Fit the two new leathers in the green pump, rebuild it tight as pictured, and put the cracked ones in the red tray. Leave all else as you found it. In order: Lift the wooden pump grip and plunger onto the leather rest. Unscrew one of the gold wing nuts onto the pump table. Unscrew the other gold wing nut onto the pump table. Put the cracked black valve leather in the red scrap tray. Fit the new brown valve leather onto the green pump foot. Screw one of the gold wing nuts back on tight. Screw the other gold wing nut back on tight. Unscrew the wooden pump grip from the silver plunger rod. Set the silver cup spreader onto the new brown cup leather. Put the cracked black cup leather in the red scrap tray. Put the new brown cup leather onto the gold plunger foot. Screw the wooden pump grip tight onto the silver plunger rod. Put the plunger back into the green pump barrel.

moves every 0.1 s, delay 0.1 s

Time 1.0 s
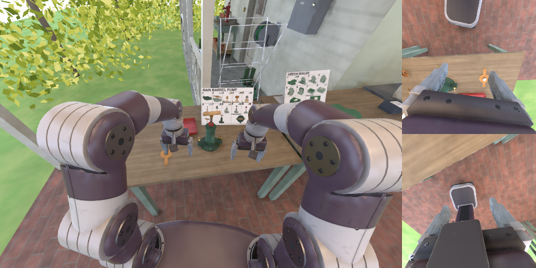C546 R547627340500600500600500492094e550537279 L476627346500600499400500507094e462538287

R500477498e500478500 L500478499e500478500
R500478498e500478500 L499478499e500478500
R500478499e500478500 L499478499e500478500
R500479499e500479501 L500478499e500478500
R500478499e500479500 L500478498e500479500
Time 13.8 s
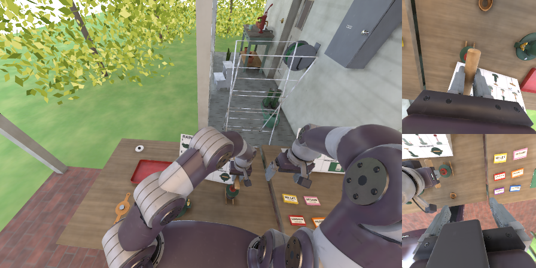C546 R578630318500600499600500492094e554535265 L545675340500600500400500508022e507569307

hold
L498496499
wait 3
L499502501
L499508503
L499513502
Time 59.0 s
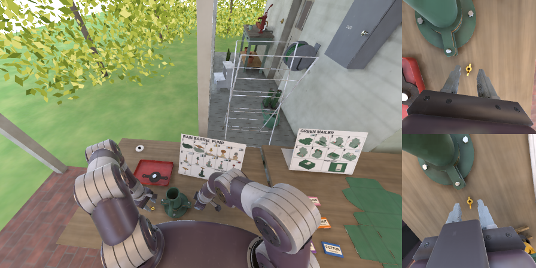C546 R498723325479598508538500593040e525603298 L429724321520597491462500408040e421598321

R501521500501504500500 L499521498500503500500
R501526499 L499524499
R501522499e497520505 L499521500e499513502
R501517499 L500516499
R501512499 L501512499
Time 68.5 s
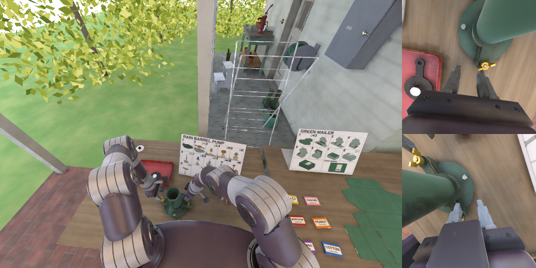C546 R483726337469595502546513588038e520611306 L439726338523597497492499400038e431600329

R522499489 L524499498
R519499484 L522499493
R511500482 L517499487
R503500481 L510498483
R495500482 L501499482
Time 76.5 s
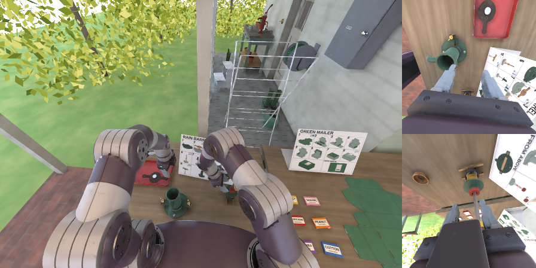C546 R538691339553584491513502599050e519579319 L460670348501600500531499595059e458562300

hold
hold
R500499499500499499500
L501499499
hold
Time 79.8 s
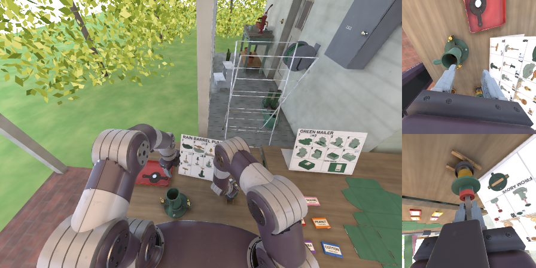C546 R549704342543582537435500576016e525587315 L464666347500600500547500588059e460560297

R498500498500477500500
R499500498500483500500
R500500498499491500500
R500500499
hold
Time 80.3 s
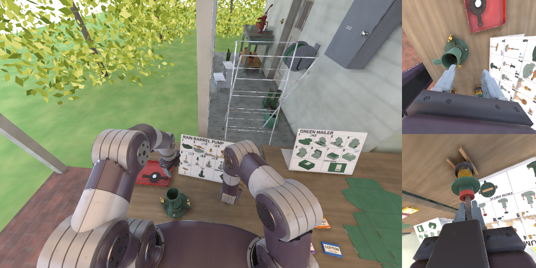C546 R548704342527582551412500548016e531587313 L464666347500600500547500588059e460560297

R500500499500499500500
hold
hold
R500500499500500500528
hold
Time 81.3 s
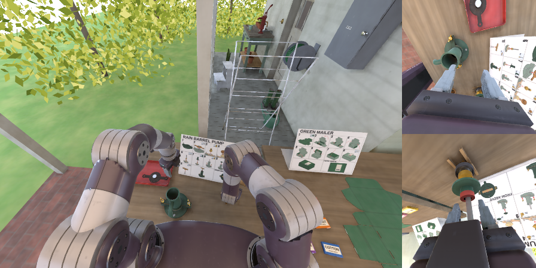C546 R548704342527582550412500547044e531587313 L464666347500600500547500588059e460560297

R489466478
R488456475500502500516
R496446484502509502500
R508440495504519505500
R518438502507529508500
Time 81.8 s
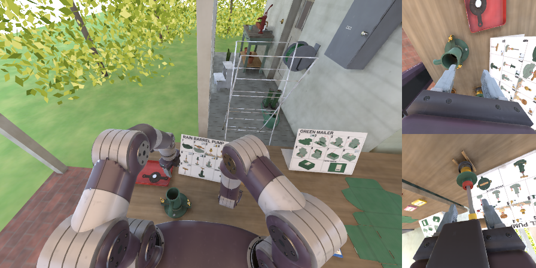C546 R544684333529581550414498551060e528568301 L464666347500600500547500588059e460560298

R523438503510538510500
R524441501512544511500
R523446499513548511500
R522453496514549512500
R519458494515549512500
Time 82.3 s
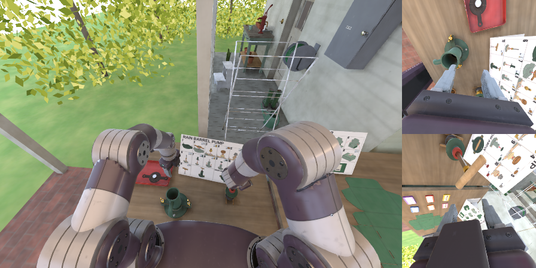C546 R554653334544580541467473590060e539544285 L464666347500600500547500588059e460560298

R516465493516549511500
R513470492516549511500
R510475491516549511500
R506480491517549511500
R503485492517550510500
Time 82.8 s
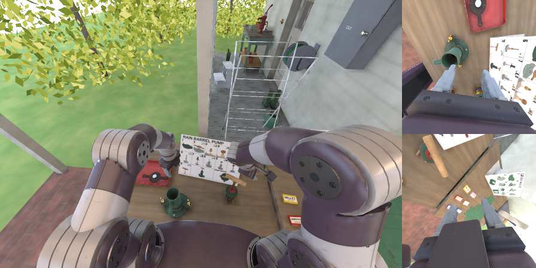C546 R562636331553582520551450570060e545537275 L464666347500600500547500588059e460560298

R501489493517549510500
R498494494516549510500
R495499495516549510500
R492503498515548509500
R491506500515549509500
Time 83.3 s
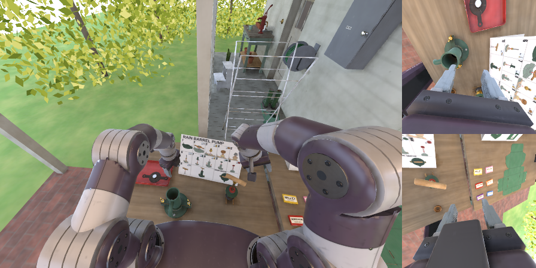C546 R561631328546589500588455486060e547537275 L464666347500600500547500588059e460560297

R489511502515549509500
R488515504514549509500
R487518508513548509500
R486521511513549510500
R486526513512549510500
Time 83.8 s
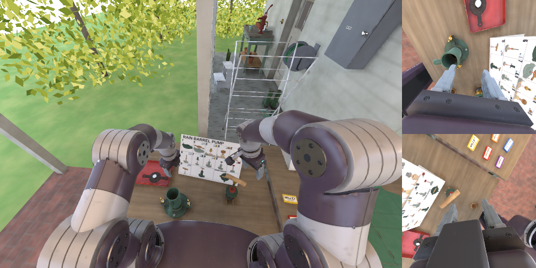C546 R555638330526596491544480413060e547539282 L464666347500600500547500588059e460560297

R486532516512548510500
R487541518510545510500
R489548517509541509500
R493548512507528507500
R497541506505515504500
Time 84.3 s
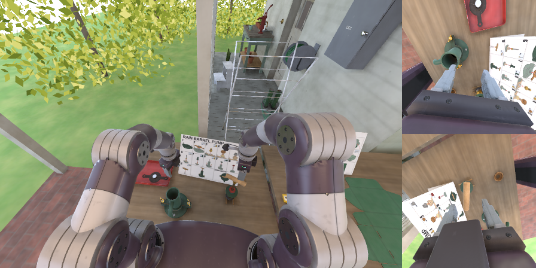C546 R549657338504600496465498407060e549546296 L464666347500600500547500588059e460560297

R499524501
R499508499
hold
hold
hold
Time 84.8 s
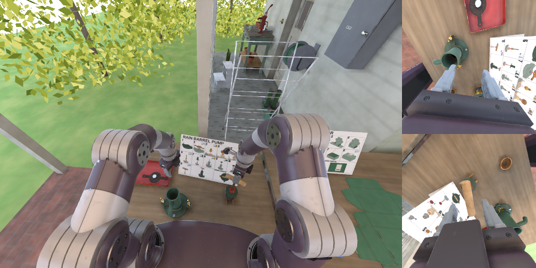C546 R548669340500600500452500412060e549552303 L464666347500600500547500588059e460560297

R501499499500500500500
R500501499
R499510500500501500500
R498520501
R498523501
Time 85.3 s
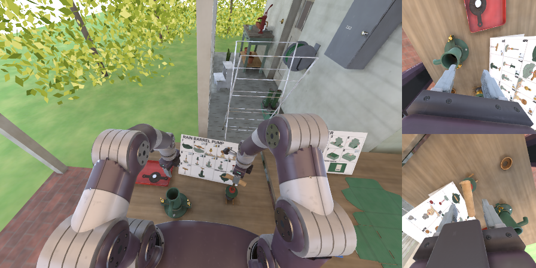C546 R547670340500600500452500412060e549553304 L464666347500600500547500588059e460560297

R499521500
R500516499
R501511499
R500505499
R500501498
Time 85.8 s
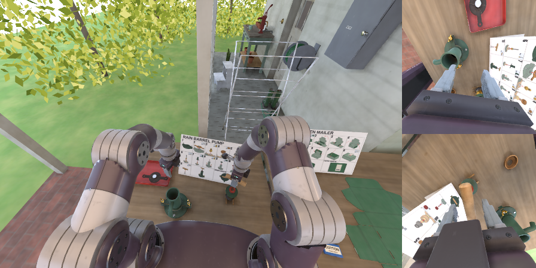C546 R547680341500600500452500412060e548560310 L464666347500600500547500588059e460560297

hold
R500499499500500500460
R500499500500500500460
R500500499500500500460
R500500499500500500471
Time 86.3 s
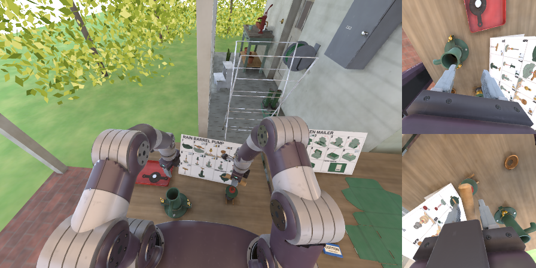C546 R547681341500600500452500412029e548561310 L464666347500600500547500588059e460560297

hold
hold
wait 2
R500500499500478500500
R500499499500455500500
R500499499500445500500
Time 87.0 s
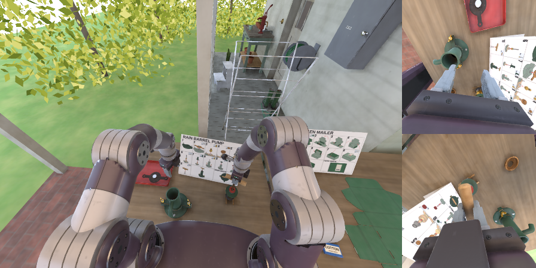C546 R547681341500600500462500408023e548561311 L464666347500600500547500588059e460560297

R501499499500445500500
R501499499500445500500
R500499499500445500500
R500499499500444500500
R500499499500444500500
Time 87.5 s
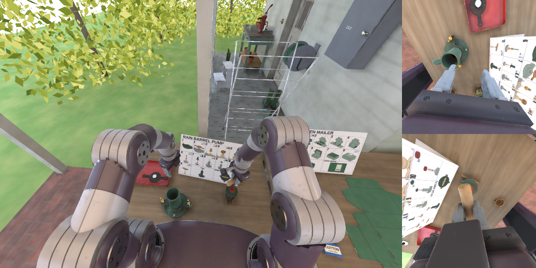C546 R547681341500600500557500418023e548560310 L464666347500600500547500588059e460560297

R500499499500445500500
R500499499500445499500
R500499499500445499500
R501499499500444500500
R501499499500444500500
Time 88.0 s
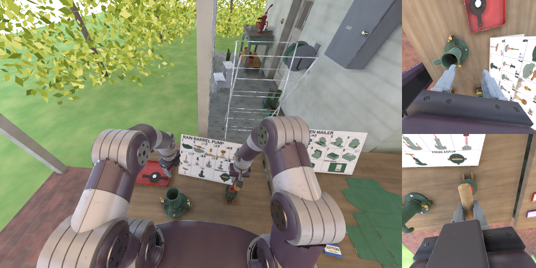C546 R547681341500600500600500505023e548560310 L464666347500600500547500588059e460560297

R500499499501445499500
R500499499501445499500
R500499500500445500500
R501499500500445500500
R501499499501445500500
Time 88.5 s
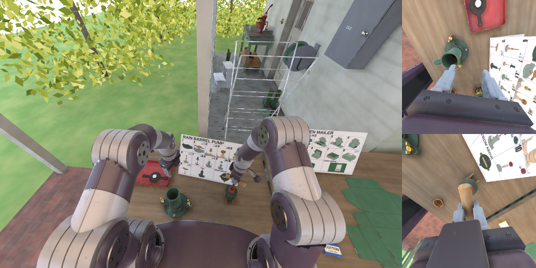C546 R547681341500600499549501587023e548561310 L464666347500600500547500588059e460560297

R500499499501445500500
R500499499501444499500
R500499499501444500500
R500499499501445500500
R500499500501445500500
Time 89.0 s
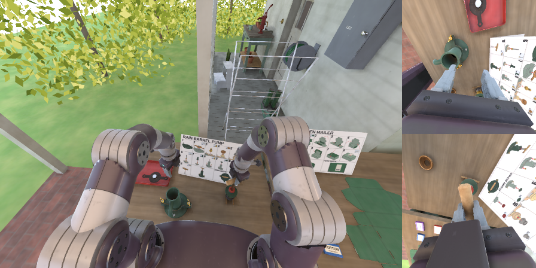C546 R547681341500600499452500588023e548560310 L464666347500600500547500588059e460560297

R500499500501446500500
R500499499501456500500
R500499499501468500540
R500500500501483500540
R500500500500494500540
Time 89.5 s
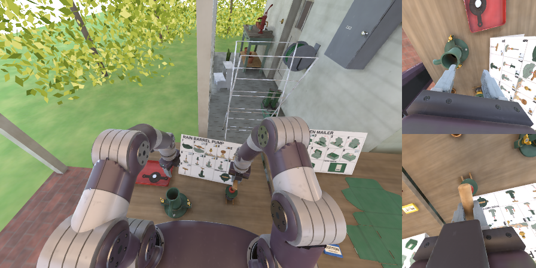C546 R547681341500600499402500522025e548560310 L464666347500600500547500588059e460560297

R500499499500499500514
hold
hold
R500498498500502500500
R500489499500508500500
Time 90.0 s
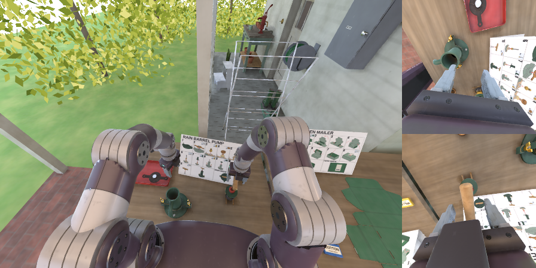C546 R547681341500600500401500516070e548560310 L464666347500600500547500588059e460560297

R500480499500517500500
R500479499500534500500
R500484498500549500500
R500491499500556500500
R500497500500558501500
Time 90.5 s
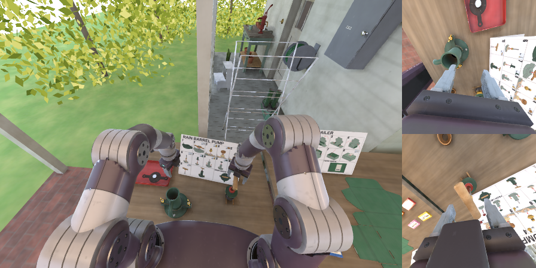C546 R547673341500600500419500559070e548555305 L464666347500600500547500588059e460560297

R500500500500558501500
R501500499500558500500
R500499499500557500500
R500499499500557500500
R500499499500558500500
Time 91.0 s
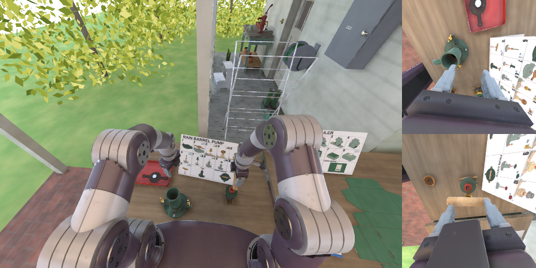C546 R547672341500600500511500599070e548555305 L464666347500600500547500588059e460560297

R500499499500558500500
R500499499500558500500
R500499499500557501500
R500499499500557501500
R500500498500558501500
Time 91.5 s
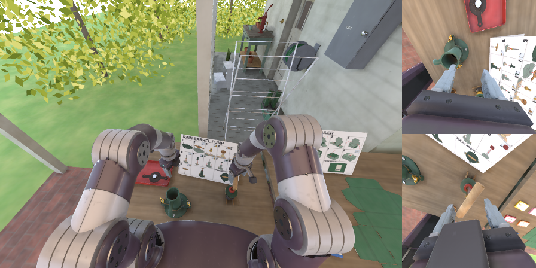C546 R547672341500600500592500539070e548555305 L464666347500600500547500588059e460560297

R500500499500558500500
R500499499500557500500
R500499499500558500500
R500499499500558501500
R500499499500557501500
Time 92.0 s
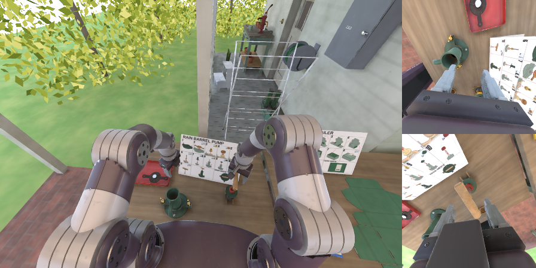C546 R547672341500600500579500439070e548555305 L464666347500600500547500588059e460560297

R500499499500558500500
R500499499500558500500
R500499499500557500500
R500499499500558500500
R500500499500558500500
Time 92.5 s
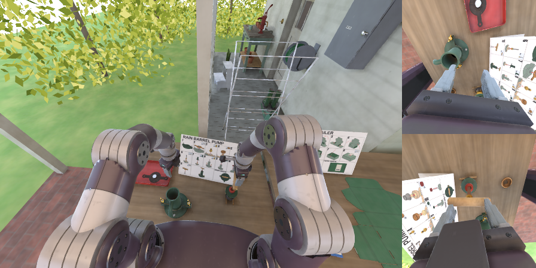C546 R547672341500600500487500401070e548555305 L464666347500600500547500588059e460560297

R500504499501557500500
R500509499501556500500
R500517499500546500500
R500522499500533500500
R500516499500518500500
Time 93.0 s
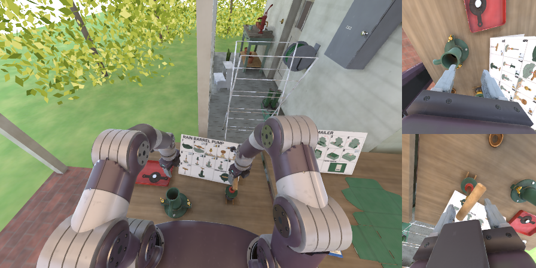C546 R547676341500600500410500457070e548558308 L464666347500600500547500588059e460560297

R500505499501506500460
R500499498501500500460
R500499498500499500460
R500499499500500500490
R500499500500500500490
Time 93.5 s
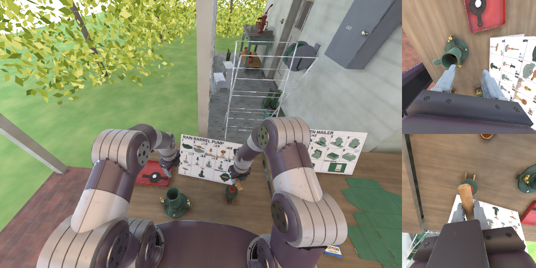C546 R547681341500600500404500472025e548561310 L464666347500600500547500588059e460560297

R500499500500500500490
R500499499500500500490
R500499499500500500490
R500499499500500500490
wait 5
R499499499
hold
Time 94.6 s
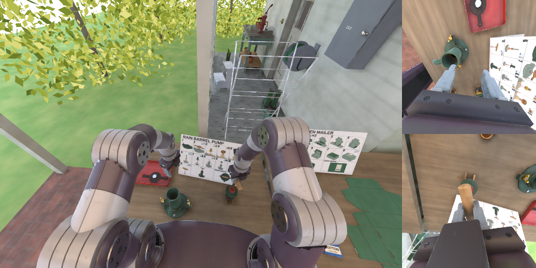C546 R547681341500600499404500472023e548561310 L464666347500600500547500588059e460560297

hold
hold
R500499499500476500500
R500499499500452500500
R500499499500442500500
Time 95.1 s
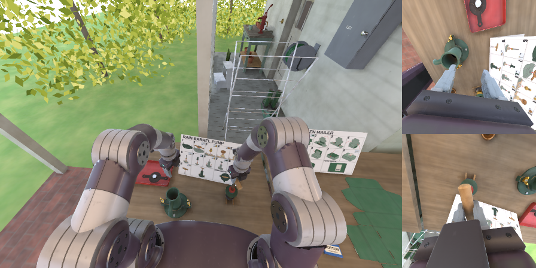C546 R547681341500600499408500460023e548561310 L464666347500600500547500588059e460560297

R500499499500441500500
R500499499500440500500
R500499499500440500500
R500499499500441500500
R500499499500441500500
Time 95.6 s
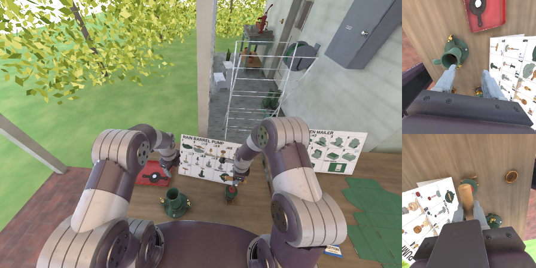C546 R547680341500600500492500400023e548560310 L464666347500600500547500588059e460560297

R500499499500441500500
R500499499500441500500
R500499499500441500500
R500499499500441500500
R500499499501441500500
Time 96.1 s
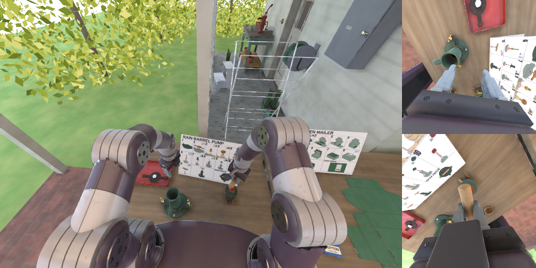C546 R547680341500600500584500445023e548560310 L464666347500600500547500588059e460560297

R500499499501440500500
R500499499500441500500
R500499500500441500500
R500499499501441500500
R500499499501441500500
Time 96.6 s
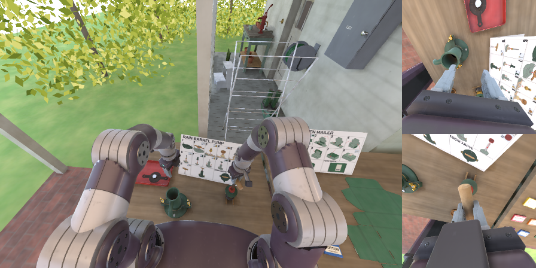C546 R547680341500600499588500548023e548560310 L464666347500600500547500588059e460560297

R500499499501441500500
R500499499501440500500
R500499499501441500500
R500499500500441500500
R500499500500441500500
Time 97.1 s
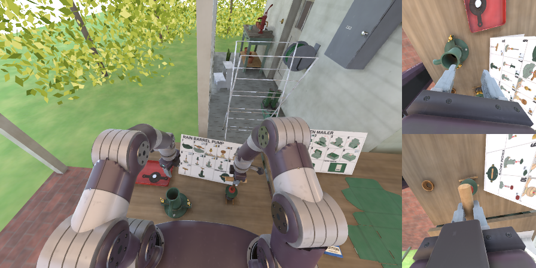C546 R547680341500600500499500600023e548560309 L464666347500600500547500588059e460560297

R500499499501441500500
R500499499501441500500
R500499499500442500500
R500499499500453500500
R500499499500466500540
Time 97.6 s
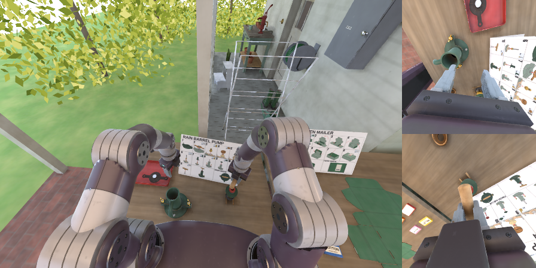C546 R547680341500600500412500547023e548560309 L464666347500600500547500588059e460560297

R500499499500481500540
R500499499500493500540
R500499499500499500517
hold
hold
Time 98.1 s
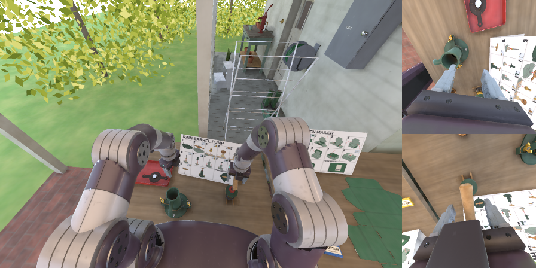C546 R547680341500600500401500516070e548560309 L464666347500600500547500588059e460560297

R500498499500502501500
R500489499500508501500
R500480499500518500500
R500479499500534500500
R500484499500549500500
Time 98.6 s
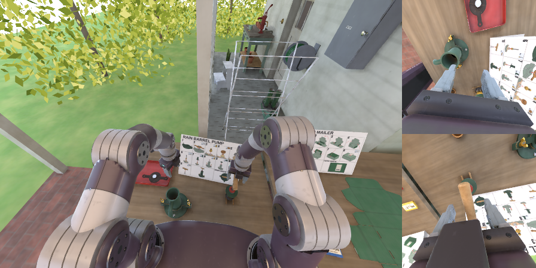C546 R547676341500600500404500529070e548557307 L464666347500600500547500588059e460560297

R500491499500556500500
R500497499500557500500
R500500499500558500500
R500500499500558500500
R500499499500558500500
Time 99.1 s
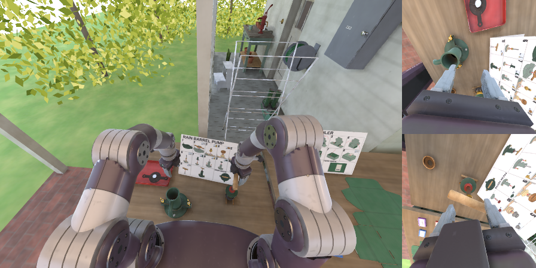C546 R547672341500600500470500595070e548555304 L464666347500600500547500588059e460560297

R500499499500558500500
R500499499500557501500
R500499499500557501500
R500499499500558500500
R500499499500558500500
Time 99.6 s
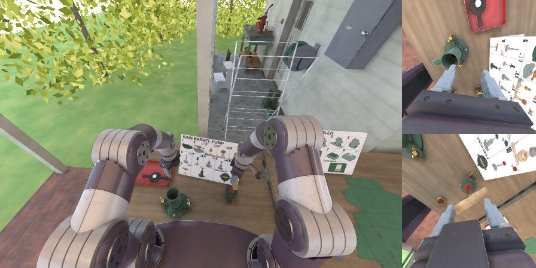C546 R547672341500600500568500573070e548555304 L464666347500600500547500588059e460560297

R500499499500558501500
R500499499500558501500
R500500499500557500500
R500500499500558500500
R500499499500558501500
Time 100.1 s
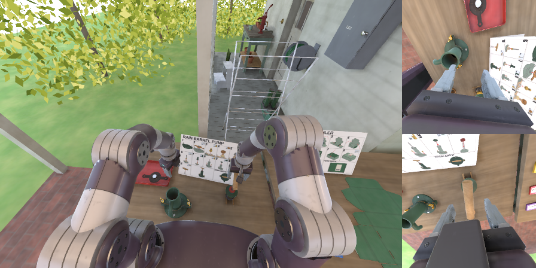C546 R547672341500600500597500477070e548555304 L464666347500600500547500588059e460560297

R500499499500557501500
R500499499500557500500
R500499499500558500500
R500499499500558500500
R500500499500557500500
